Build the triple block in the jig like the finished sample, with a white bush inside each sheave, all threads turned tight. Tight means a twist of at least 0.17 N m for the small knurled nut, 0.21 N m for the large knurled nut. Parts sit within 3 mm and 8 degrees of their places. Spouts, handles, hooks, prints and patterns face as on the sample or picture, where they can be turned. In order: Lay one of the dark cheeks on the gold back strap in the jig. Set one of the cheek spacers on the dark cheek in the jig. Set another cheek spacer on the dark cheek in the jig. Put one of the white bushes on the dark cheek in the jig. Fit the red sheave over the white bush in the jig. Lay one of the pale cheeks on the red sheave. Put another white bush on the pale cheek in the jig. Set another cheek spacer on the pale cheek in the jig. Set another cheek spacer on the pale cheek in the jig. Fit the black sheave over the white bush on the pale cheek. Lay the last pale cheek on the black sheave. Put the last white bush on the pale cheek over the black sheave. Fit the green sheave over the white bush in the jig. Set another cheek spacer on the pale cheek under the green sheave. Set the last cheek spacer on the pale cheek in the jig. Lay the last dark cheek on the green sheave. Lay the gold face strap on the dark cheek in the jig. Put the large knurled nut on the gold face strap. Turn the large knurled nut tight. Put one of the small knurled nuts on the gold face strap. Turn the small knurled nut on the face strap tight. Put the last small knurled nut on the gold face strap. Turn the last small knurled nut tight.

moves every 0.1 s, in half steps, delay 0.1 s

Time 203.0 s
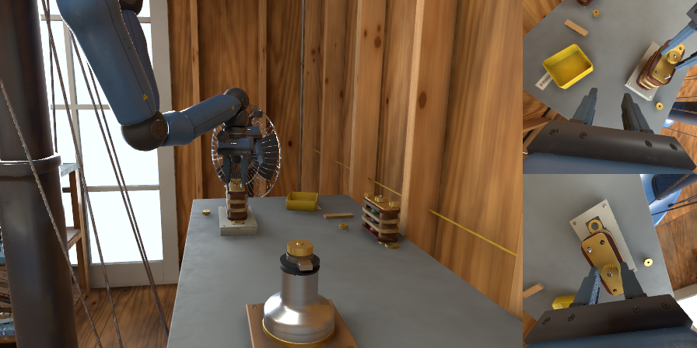C510 R481556524500600500400500505038e436511460 L494550568530582451415500448045e415516548

R500498500501392499500
R500500500501390499500
R499500499500390500500
R500500500500392500500
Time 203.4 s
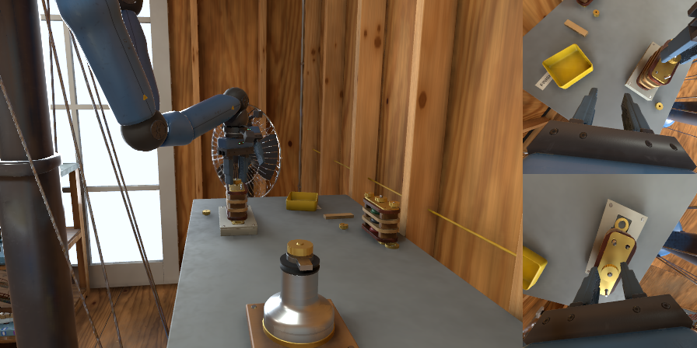C510 R481556524500600500429500429038e436511460 L494550568530582451415500448045e415516548

R500500500500392500500
R500500500500392500500
R500498500500392500500
R500498500500392500486
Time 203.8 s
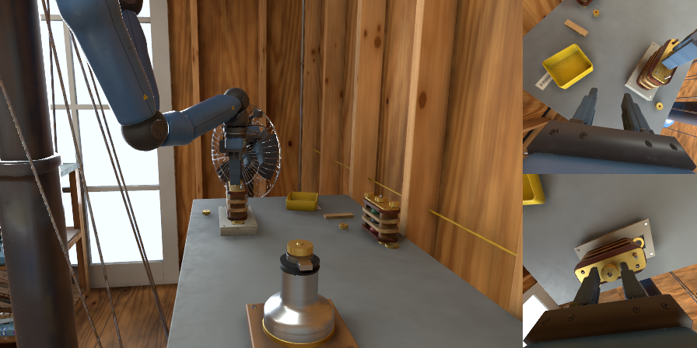C510 R481556524499600500515500401038e436511460 L494550568530582451415500448045e415516548

R500500500501390499500
R499500499501416499500
R499500499500462500500
R500500500500490500500
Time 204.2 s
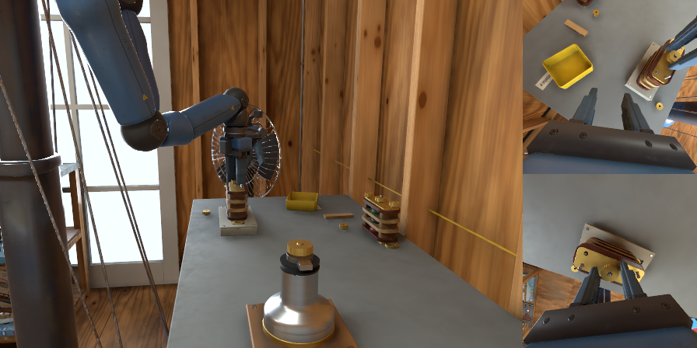C510 R481556524500600500567500425032e436511460 L494550568530582451415500448045e415516548

hold
hold
R500500500500502500494
hold
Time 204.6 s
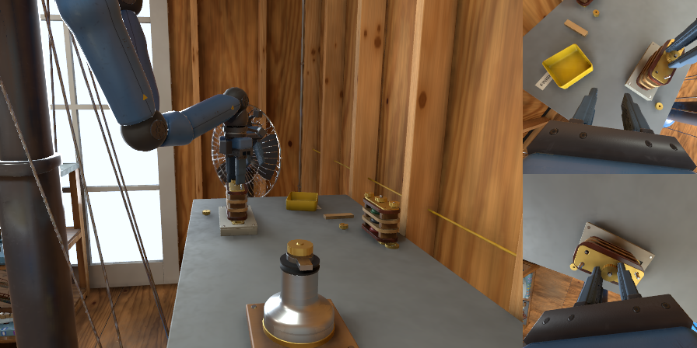C510 R481556524500600500568500427029e436511460 L494550568530582451415500448045e415516548

R500500500500500500500
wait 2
R500500500500546500500
R500500500500592500500
R500500500500608500500
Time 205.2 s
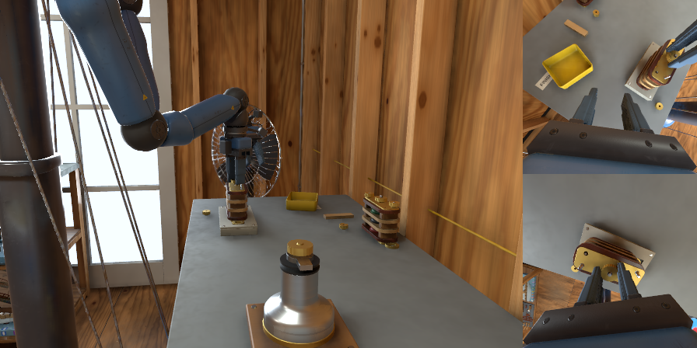C510 R481556524500600500556500417029e436511460 L494550568530582451415500448045e415516548

R500500500500608500500
R500500500500608500500
R500500500500610500500
R500500500500608500500
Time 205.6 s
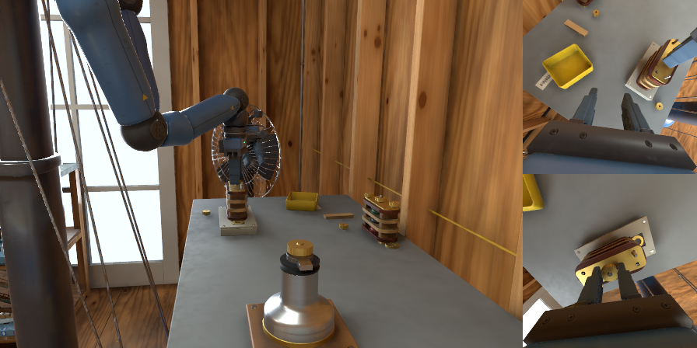C510 R481556524500600500477500403029e436511460 L494550568530582451415500448045e415516548

R500500500500608500500
R500500500500610500500
R500500500500610500500
R499500499500608500500
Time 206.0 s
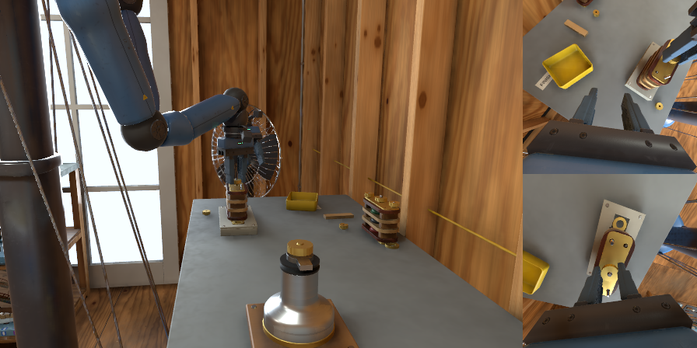C510 R481556525500600500412500452029e436511460 L494550568530582451415500448045e415516548

R499500499500608500500
R499500499501608501500
R499500499501608501500
R499500499500610500500
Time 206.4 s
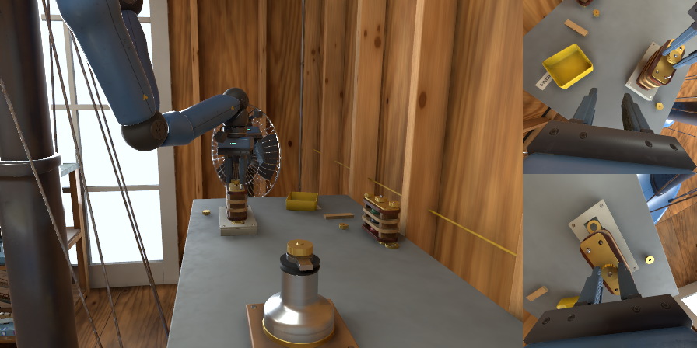C510 R481556525500600500405500532029e436511460 L494550568530582451415500448045e415516548

R499500499500610500500
R499500499500608500500
R499500499500608500500
R499500499501608501500
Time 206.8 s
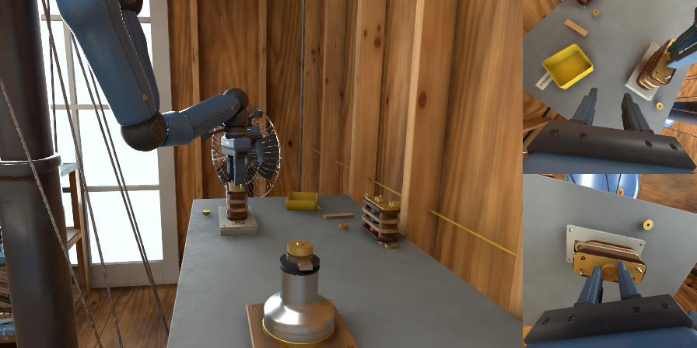C510 R481556524501600500470500595029e436511460 L494550568530582451415500448045e415516548

R499500499501608501500
R499500499500610500500
R497500500500610500500
R499500501500608500500
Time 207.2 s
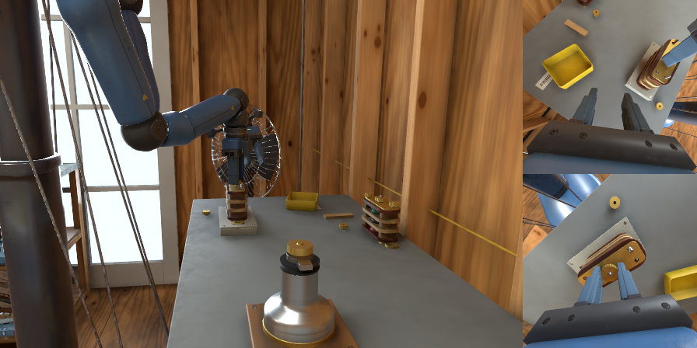C510 R481556524500600500542500591029e436511460 L494550568530582451415500448045e415516548

R500500500501608501500
R500500500501608501500
R500500500500610500510
R500500500500610500509
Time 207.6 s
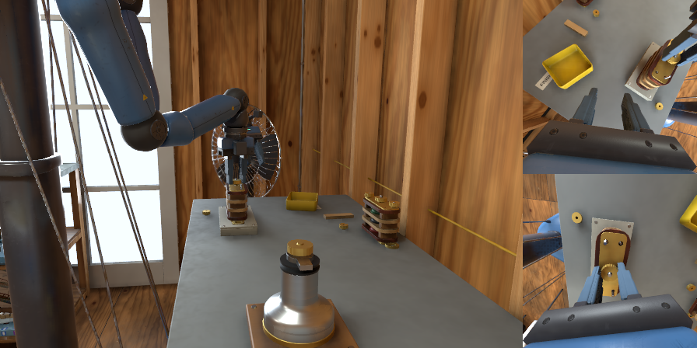C510 R481556524500600500595500531029e436511460 L494550568530582451415500448045e415516548

R500500500500600500500
R500500500500562500500
R499498501500514500500
R499498501500458500500
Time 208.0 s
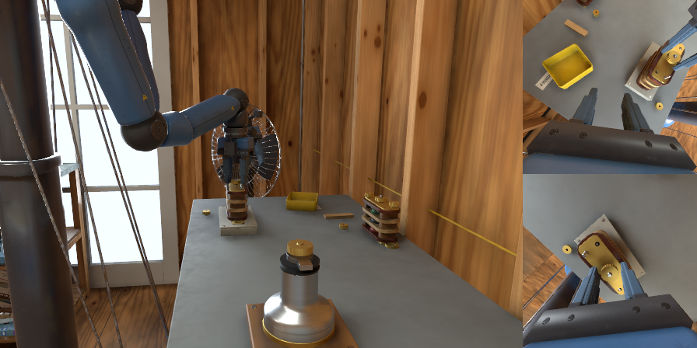C510 R481556524500600500593500464039e436511460 L494550568530582451415500448045e415516548

R500500500500412500500
R500500500500394500500
R500500500500392500500
R500500500500392500500
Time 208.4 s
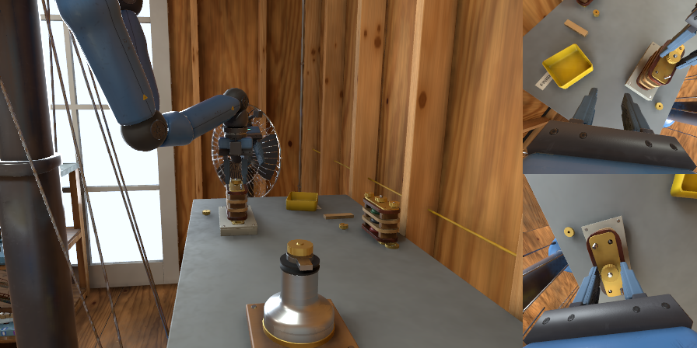C510 R481556525500600500599500517038e436511460 L494550568530582451415500448045e415516548

R500498500500390500500
R500498500500392500500
R499500499500392500500
R499500499500392500500
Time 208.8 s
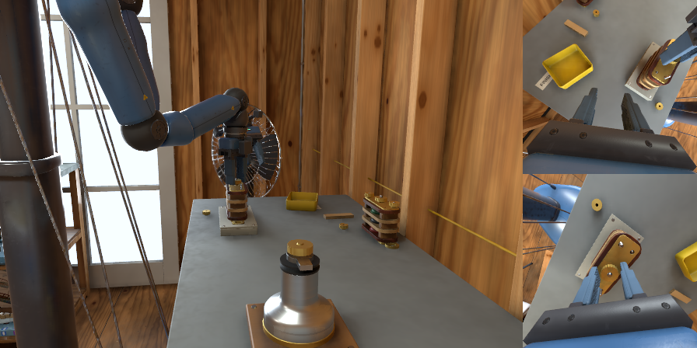C510 R481556525500600500545500589038e436511460 L494550568530582451415500448045e415516548

R500500500500390500500
R500500500500390500500
R500500500500392500500
R500498500500392500500
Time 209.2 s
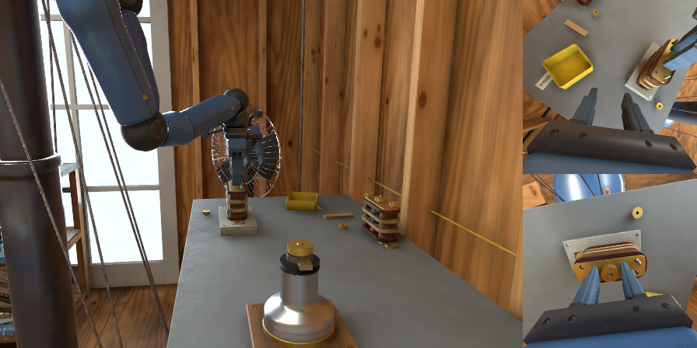C510 R481556524500600500473500596038e436511460 L494550568530582451415500448045e415516548

R500498500500392500500
R500500500500392500500
R500500500500390500500
R500500500500390500500
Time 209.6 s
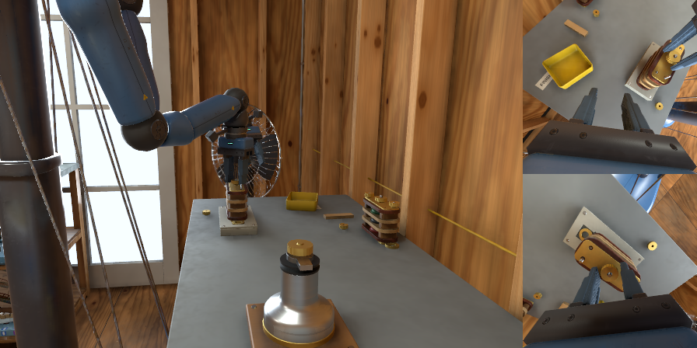C510 R481556524500600500411500545038e436511460 L494550568530582451415500448045e415516548

R500500500500392500500
R500498500500392500500
R499498499501392499500
R499500499501392499500
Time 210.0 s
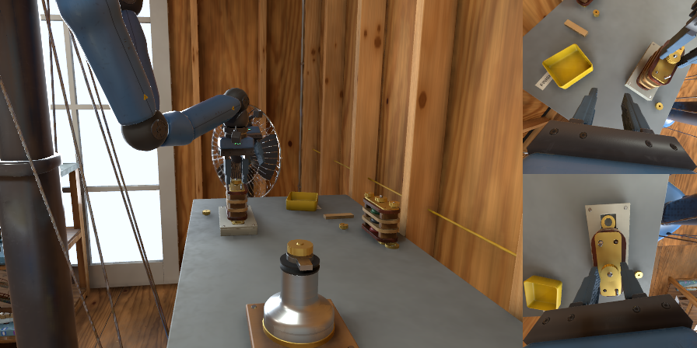C510 R481556525499600500407499464038e436511460 L494550568530582451415500448045e415516548

R500500500500392500500
R500500500500392500500
R500500500500392500500
R500500500500392500500
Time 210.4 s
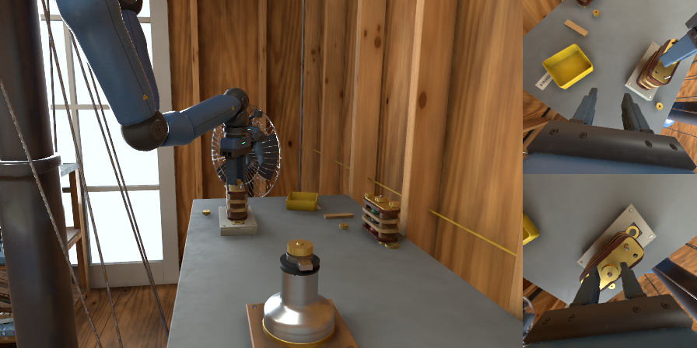C510 R481556524500600500464500407038e436511460 L494550568530582451415500448045e415516548

R500498500500390500486
R500498500501390499500
R500500500501400499500
R499500499500438500500
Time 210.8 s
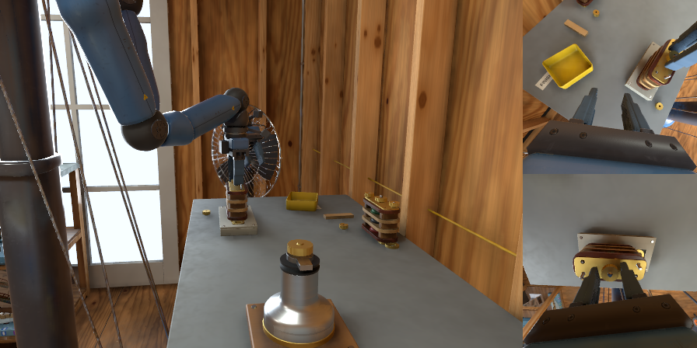C510 R481556525500600500545500411038e436511460 L494550568530582451415500448045e415516548

hold
R499500499500496500500
hold
R499500499500500500495
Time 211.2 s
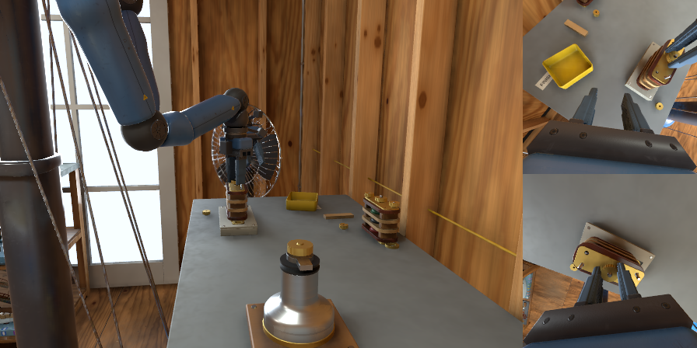C510 R481556524500600500568500427029e436511460 L494550568530582451415500448045e415516548

hold
hold
R500500500500544500500
R500500500500588500500
R499500499500600500500
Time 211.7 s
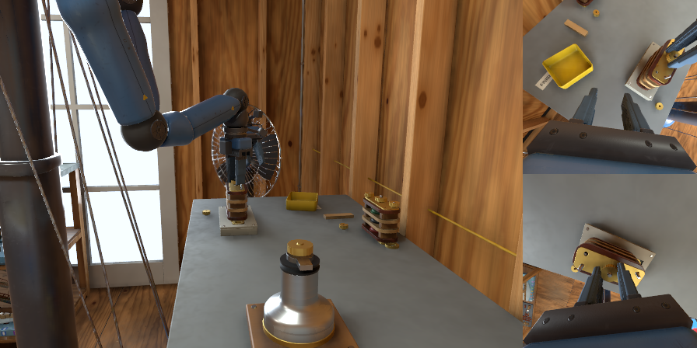C510 R481556524500600500549500413029e436511460 L494550568530582451415500448045e415516548

R499500499500600500500
R500500500500602500500
R500500500500602500500
R499500499500602500500
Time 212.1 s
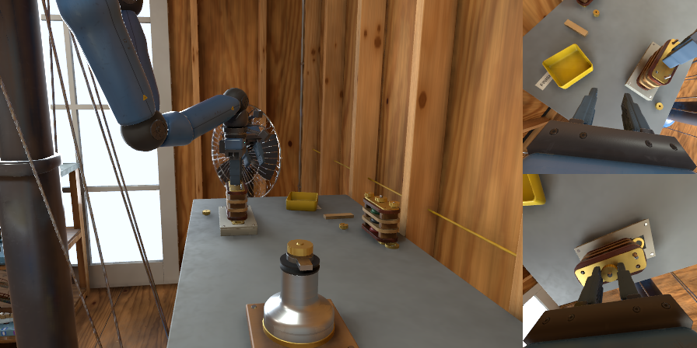C510 R481556524500600500484500401029e436511460 L494550568530582451415500448045e415516548

R500500500500602500500
R500500500500602500500
R500500500500602500500
R500500500500602500500
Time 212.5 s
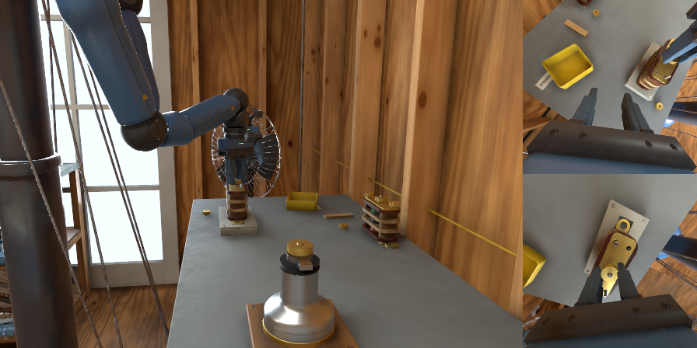C510 R481556524500600500414500450029e436511460 L494550568530582451415500448045e415516548

R500500500500602500500
R500500500501602501500
R500500500501602501500
R500500500500600500500
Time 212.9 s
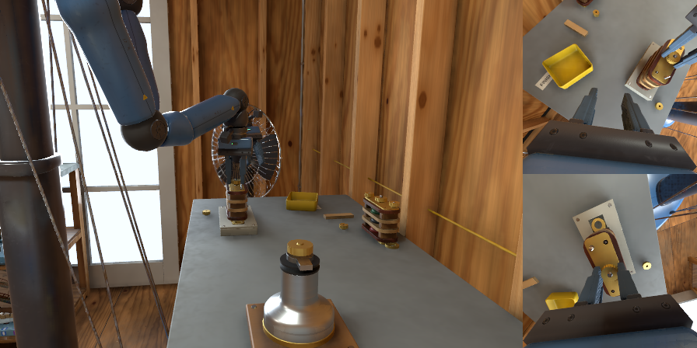C510 R481556524500600500401500516029e436511460 L494550568530582451415500448045e415516548

R500500500500602500500
R500500500500602500500
R500500500500602500500
R500500500500602500500
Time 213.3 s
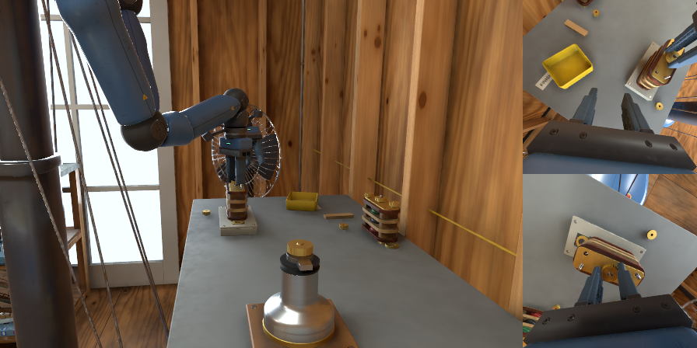C510 R481556524500600500441500580029e436511460 L494550568530582451415500448045e415516548

R500500500500602500500
R500500500500602500500
R500500500500600500500
R500500500500600500500
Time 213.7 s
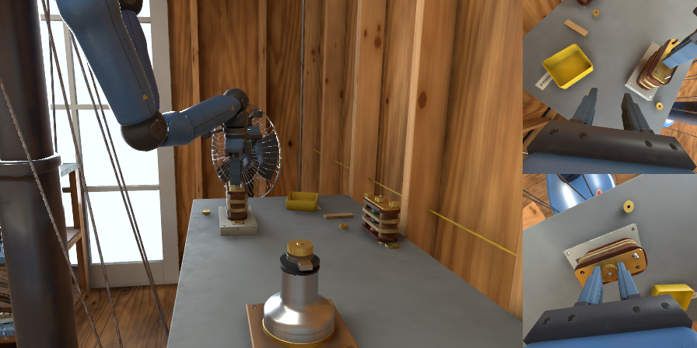C510 R481556524500600500515500599029e436511460 L494550568530582451415500448045e415516548

R500500500500602500500
R500500500500602500500
R500500500500602500500
R500500500500602500500
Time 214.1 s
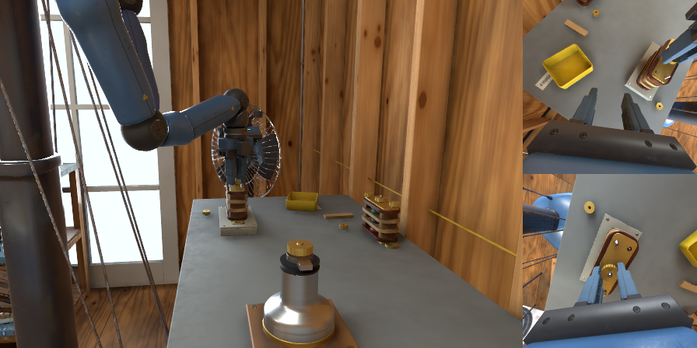C510 R481556524500600500585500552029e436511460 L494550568530582451415500448045e415516548

R500500500500602500510
R500500500500602500500
R499500499500594500500
R499500499500558500500
